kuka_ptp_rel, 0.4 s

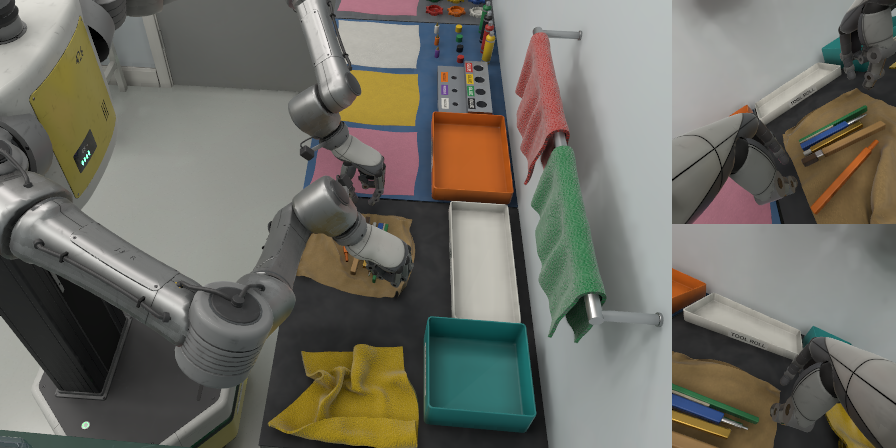R joints 71 40 -95 109 29 -75 119, 652 -67 63, 5 11 -99, 96 -28 2, 17, tips 15 28 134, 17 75 136, 7 47 80, -11 43 71. L joints 71 55 -88 108 -142 53 -93, 596 137 46, 2 -12 -99, -100 9 -3, 10, tips 16 -32 134, 17 -70 136, 7 -47 80, -11 -43 71. Torso joints 702. Base. Camera 608 -766 1036, -5 64 -77, 100 7 0

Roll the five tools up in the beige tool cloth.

R: PTP_REL {A1 -0.84, A2 0.79, A3 -0.75, A4 -3.84, A5 -1.85, A6 7.18, A7 -1.70}
R: GRIP(17.5)
L: PTP_REL {A1 -1.20, A2 -1.54, A3 0.08, A4 0.20, A5 -2.13, A6 1.33, A7 1.56}
L: GRIP(11.4)
